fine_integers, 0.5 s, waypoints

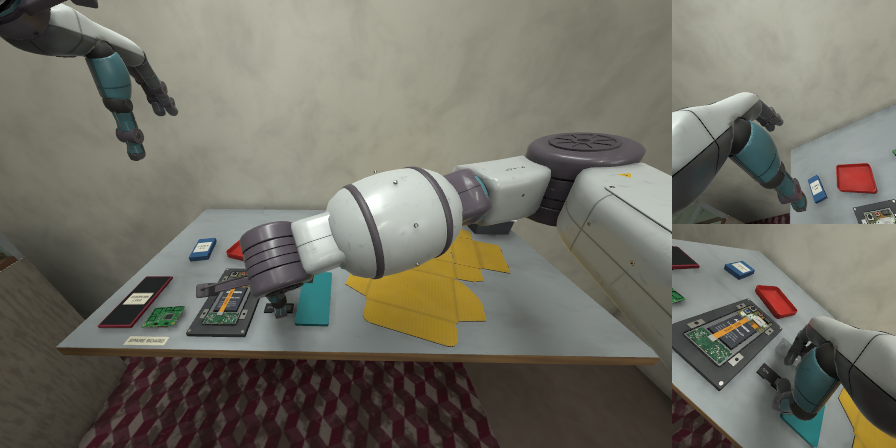R 630 63 833, 4 -1 -100, 100 8 4, 13, tips 24 34 133, 26 82 136, 8 54 93. L 731 246 1190, 34 2 -94, -94 0 -34, 119, tips 22 14 152, 30 -130 154, 6 -130 154. Base. Camera 267 -13 1249, 84 -12 -52, -14 -99 0
62958,6293,83322,21066,22861,327,1348,2396,3424,13338,2620,8190,13559,844,5434,9286,73140,24618,119035,-20199,20209,-3363,11900,2154,1362,15192,2991,-12961,15359,582,-13013,15448,0,0,0

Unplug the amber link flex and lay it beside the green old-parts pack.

63557,11591,84057,13993,27931,402,1334,2402,3439,13270,2617,8197,13554,846,5438,9303,73140,24663,119018,-20201,20205,-3368,11900,2154,1362,15192,2991,-12961,15359,581,-13012,15448,2,16,-1
